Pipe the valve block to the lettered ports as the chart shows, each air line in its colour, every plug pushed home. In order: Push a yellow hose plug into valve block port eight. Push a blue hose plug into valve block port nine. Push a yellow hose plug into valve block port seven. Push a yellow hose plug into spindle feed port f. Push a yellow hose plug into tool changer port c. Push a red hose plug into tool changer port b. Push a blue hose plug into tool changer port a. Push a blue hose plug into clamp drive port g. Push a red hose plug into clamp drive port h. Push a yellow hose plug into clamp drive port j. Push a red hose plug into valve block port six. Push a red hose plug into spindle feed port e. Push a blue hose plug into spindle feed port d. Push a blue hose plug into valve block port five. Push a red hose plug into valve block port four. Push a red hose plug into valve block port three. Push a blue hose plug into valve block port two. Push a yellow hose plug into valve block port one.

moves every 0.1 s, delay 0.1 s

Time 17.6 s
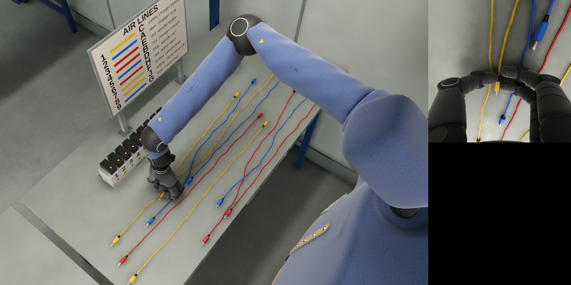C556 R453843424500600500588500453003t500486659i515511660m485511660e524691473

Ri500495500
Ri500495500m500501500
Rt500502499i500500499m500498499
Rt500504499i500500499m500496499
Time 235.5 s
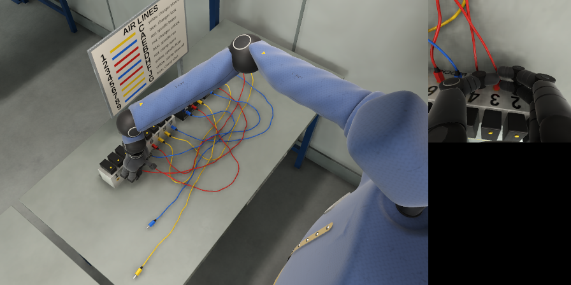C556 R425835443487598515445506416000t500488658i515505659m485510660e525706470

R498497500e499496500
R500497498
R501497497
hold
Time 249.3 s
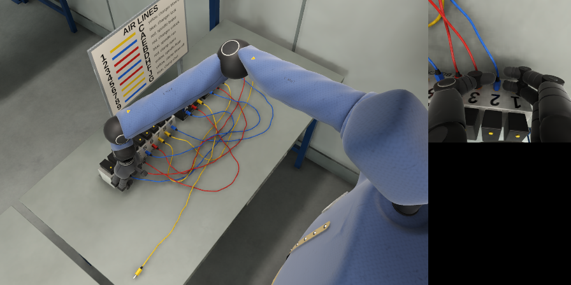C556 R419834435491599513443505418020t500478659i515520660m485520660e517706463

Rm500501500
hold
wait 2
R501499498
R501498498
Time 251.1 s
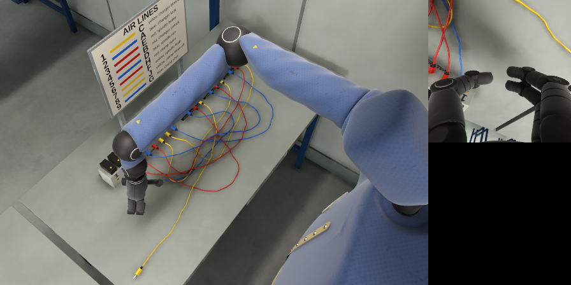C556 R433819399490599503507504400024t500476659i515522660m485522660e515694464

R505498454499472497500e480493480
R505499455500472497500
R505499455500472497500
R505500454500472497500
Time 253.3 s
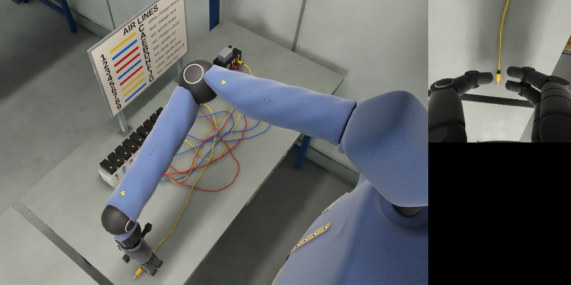C556 R438832351500600500585500447024t500476659i515522660m485522660e491697430

R497523495
R499520496
R500515498500499501500
R501509499
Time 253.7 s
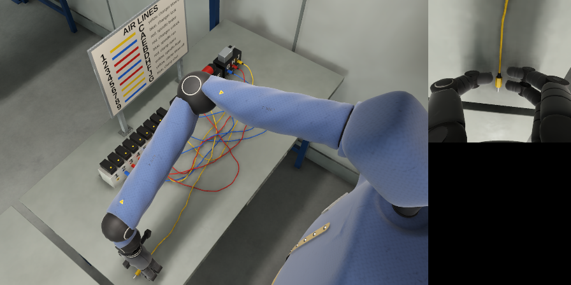C556 R437841349500600500585500448024t500476659i515522660m485522660e490703427

R500505500
hold
hold
R501499499
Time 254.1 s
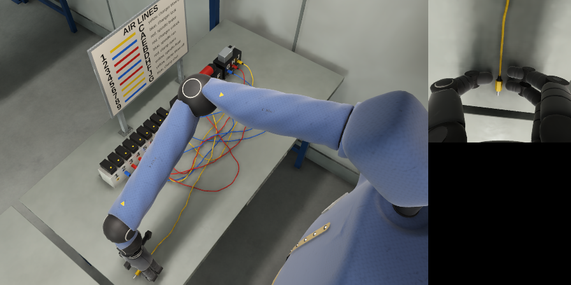C556 R437843350500600500585500448024t500476659i515522660m485522660e490704427

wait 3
Rt500506500i500495500m500495500
hold
Ri500495500m500495500
Rt500503500i500495500m500495500
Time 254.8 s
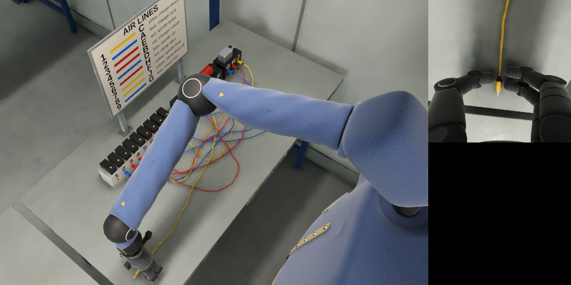C556 R437843350500600500585500448014t500482659i515517660m485518660e490704427

Rt500503500i500495500m500495500
Rt500503500i500495500m500495500
Rt500504500i500495500m500495500
Rt500504500i500495500m500495500
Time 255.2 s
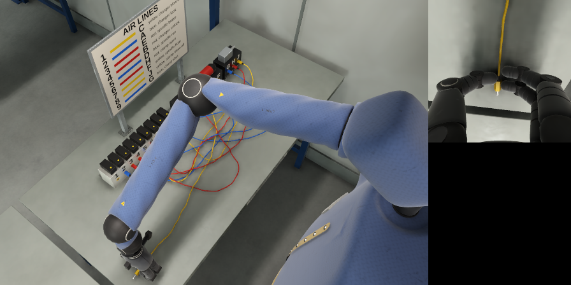C556 R437843350500600500585500448006t500485659i515512660m485513660e490704427

Rt500499500i500498500m500499500
Rt500501498i500500499m500498498
Rt500504498i500498499m500496498
hold
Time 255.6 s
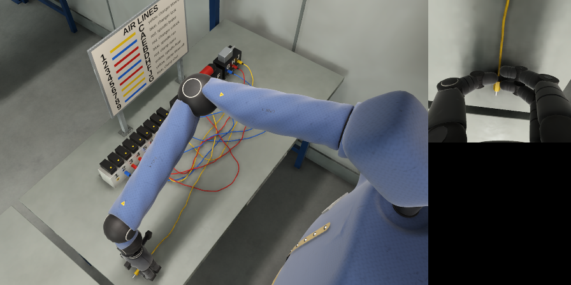C556 R437843350500600500585500448001t500486658i515509660m485511660e490704427

R501497500
R501493500
R501488501i500498499m500497499
R502483501500501500500t500503498m500496498
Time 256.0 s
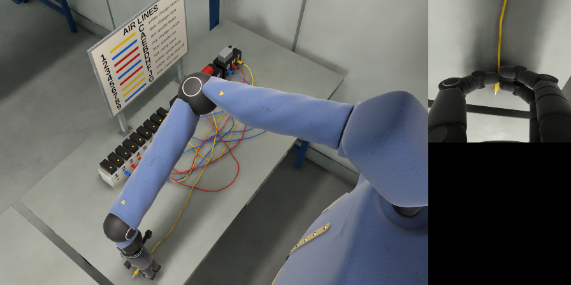C556 R437841350500600500585500448000t500488658i515508660m485510660e490703428

R502478503500503500500i500498499
R503472506500506500500t500504498i500497499m500495498e504483512
R502470514500511500500e507483517
R500473522500516501500t500504498e512486524
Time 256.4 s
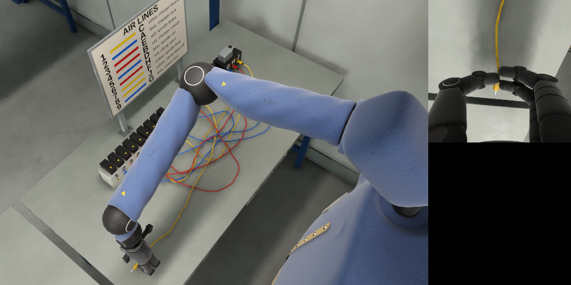C556 R438831353499600500581501442000t500488658i515507659m485510660e492698432

R498477529499521501500
R496481536499525501500
R496486539499527502500
R495491541500528502500
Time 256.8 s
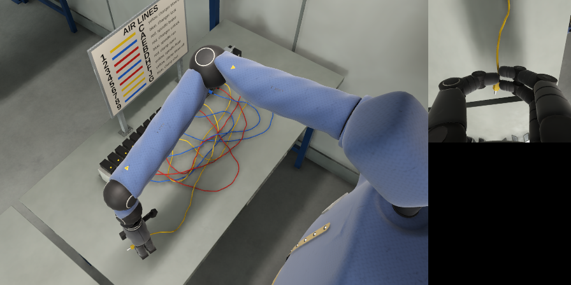C556 R436821369496600499553502415000t500488658i515507659m485510661e501693447

R494494542500528502500
R494497541500528502500e518502522
R493498540501528502500e516504518
R492499539501527502500e515506516
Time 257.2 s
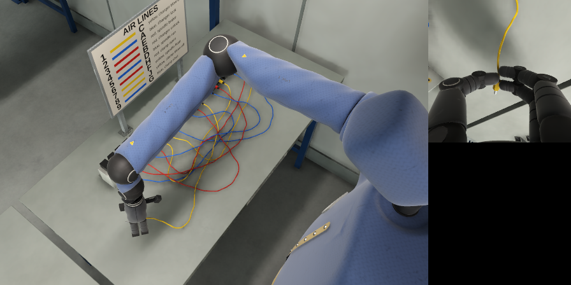C556 R433820387493600502513503401000t500488658i515507659m485510661e509695457

R491501541501528502500e514508514
R490503541502528502500e511507511
R489505540502528502500
R486509539502528502500
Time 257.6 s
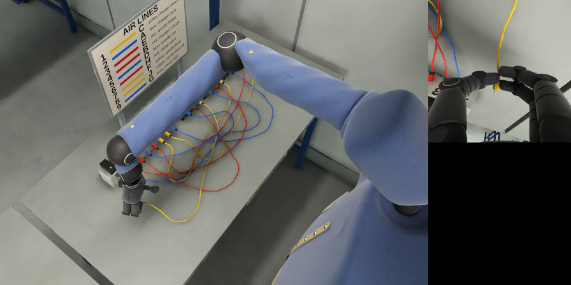C556 R430821404492599506476504403000t500488658i515507659m485510661e513696462

R482512537502524502500
R481516530502516501500
R482518523502510501500
R484516515
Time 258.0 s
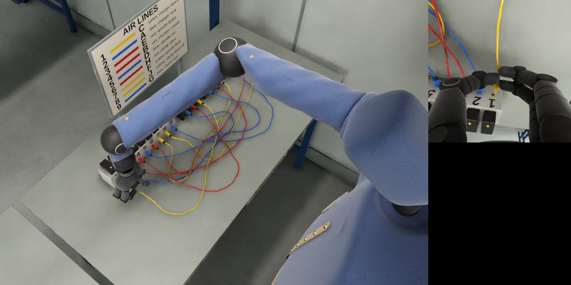C556 R421829420493599511446505416000t500488658i515507659m485510661e514704461

R488512508
R492508503
R497503501
R499500500
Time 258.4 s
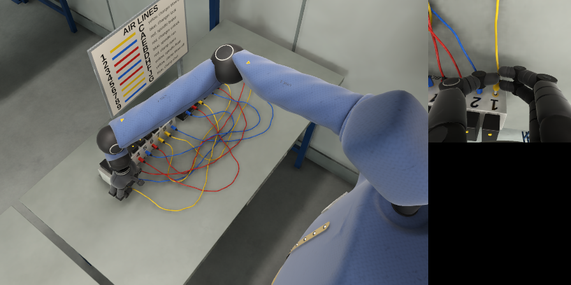C556 R418833423493599511446506416000t500488658i515507659m485510661e512706459

hold
hold
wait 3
R499499499500500499500
R497500500500499499500e495499494
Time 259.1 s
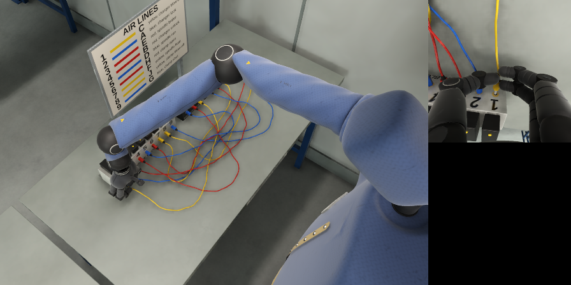C556 R417833423493599511446506416000t500488658i515507659m485510661e512706458

R496502501
R496502501500499500500
R497502500
R497500501t500505498
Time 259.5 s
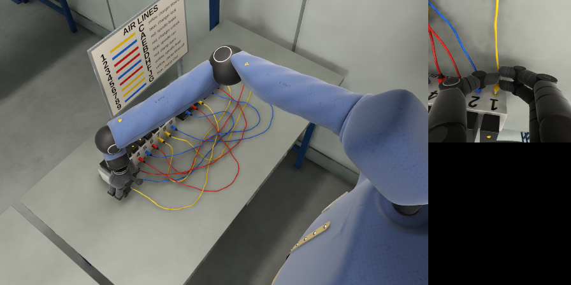C556 R416834424493599511447506416000t500488658i515507659m485510661e511706457

R497500501
R497499502m500495497
Ri500497499m500494497
R498498500
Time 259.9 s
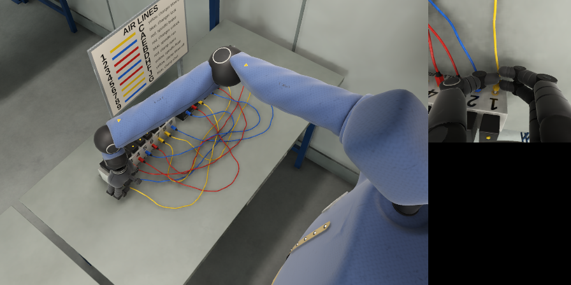C556 R415835425493599511447506415000t500489658i515507660m485510661e511706456

hold
hold
R496498503t500505497i500496498m500493497
R493497505t500508495i500494496m500491495
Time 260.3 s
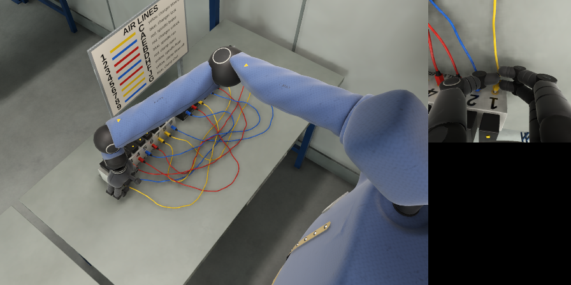C556 R414835425493599511447506415000t500489658i515507660m485510661e510706456

R491497506t500509494i500493496m500490494
R491498506t500509495
R490498507
R489498508
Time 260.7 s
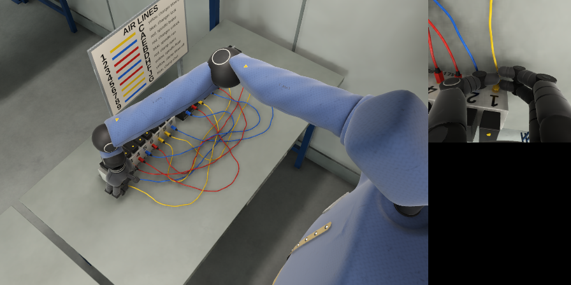C556 R413834427493599511447506416000t500489658i515506659m485510661e509706455

hold
R493497504
R496497502
R499497499
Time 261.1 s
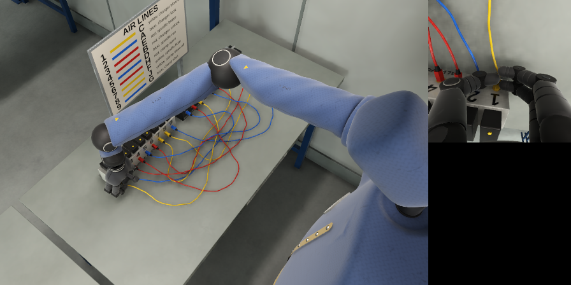C556 R412835427493599511447506416000t500489658i515506659m485510661e509707455

R501497498
R502497497
hold
hold
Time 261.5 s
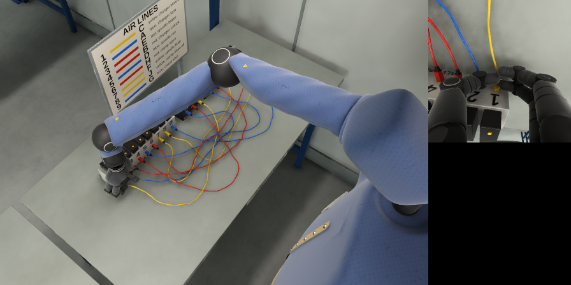C556 R413834427493599511447506416000t500489658i515506659m485510661e510706456

hold
Rt500503497i500500499m500496496
Rt500493501i500510501m500506498
Rt500487501i500517501m500512499
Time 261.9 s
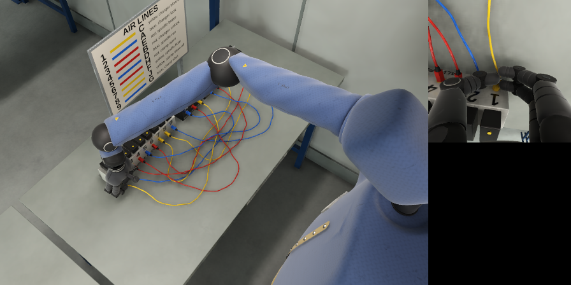C556 R413834427493599511447506415000t500489658i515506659m485510661e510706456

R501498498t500486501i500517501m500514500
Rt500491500i500510500m500509500
Rt500497500i500504500m500504500
hold
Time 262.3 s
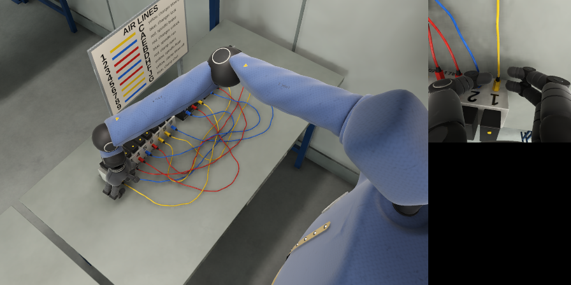C556 R413834427493599511447506415027t500475659i515524660m485523660e510706456

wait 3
R501499498
R502498498
R504494496
R507489494
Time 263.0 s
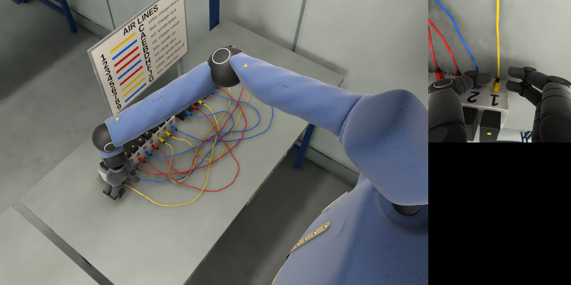C556 R413834426493599511447506415026t500475659i515524660m485523660e510706456

R512483489
R518476485499500499500e504488508
R523469482498501498500e505483510
R526464479498502498500e504472510
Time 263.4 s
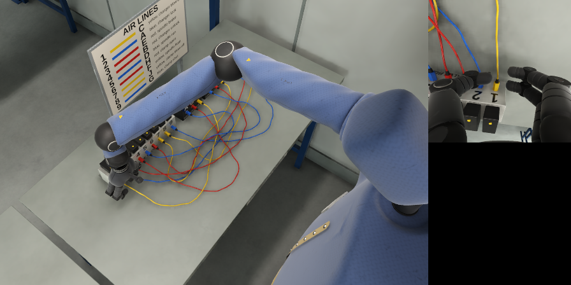C556 R420826422493599510447505416026t500475659i515524660m485523660e514700461

R530459476497503497500e506465511
R531454476496503497500e507467511
R532452475496503497500e510474512
R533452474496503496500
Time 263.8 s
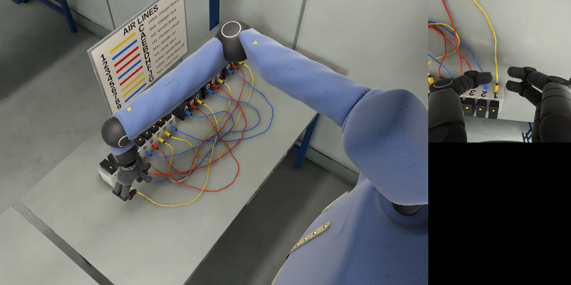C556 R432807412496600507443503418026t500475659i515524660m485523660e518685467

R534451474495503496500
R532451475495503496500
R528458478e507464505
R522467482499501498500e501450497
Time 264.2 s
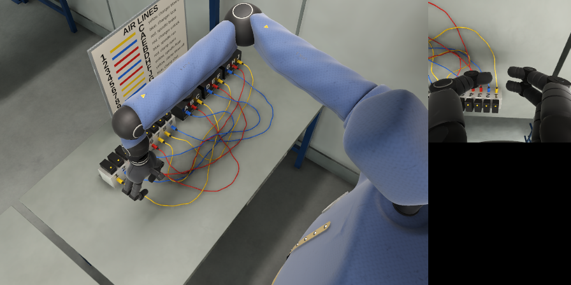C556 R446787401499600501440500420026t500475659i515524660m485523660e523674472

R515476486499501498500e499454493
R510483490e500464494
R505492495e500481496
R502496498
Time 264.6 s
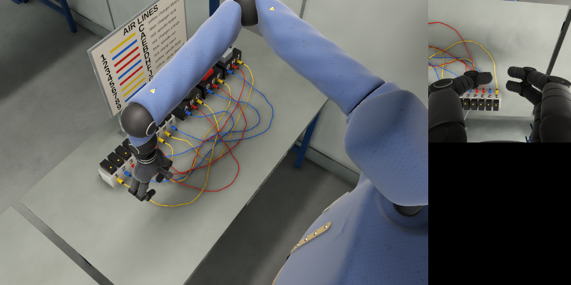C556 R452778396500600500439500421026t500475659i515524660m485523660e523657469

hold
hold
hold
hold
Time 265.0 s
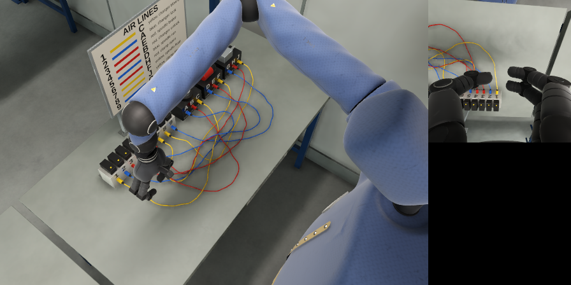C556 R453778397500600500439500421026t500475659i515524660m485523660e523657469

hold
hold
hold
hold
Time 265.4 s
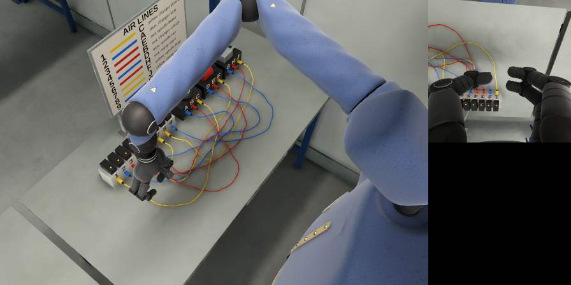C556 R453778396500600500439500421026t500475659i515524660m485523660e523657469

hold
hold
hold
hold
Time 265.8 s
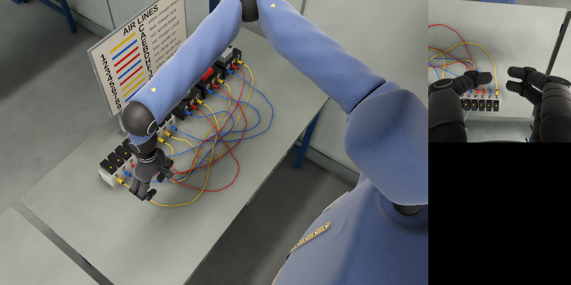C556 R453778396500600500439500421026t500475659i515524660m485523660e523657469

hold
hold
hold
hold
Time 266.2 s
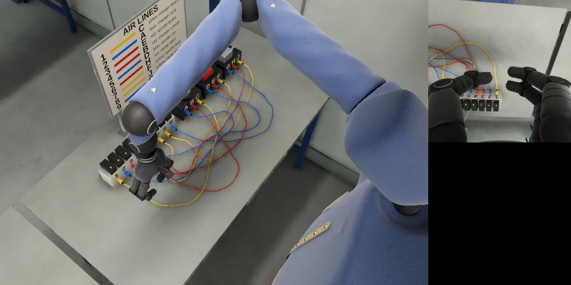C556 R453778396500600500439500421026t500475659i515524660m485523660e523657469

done
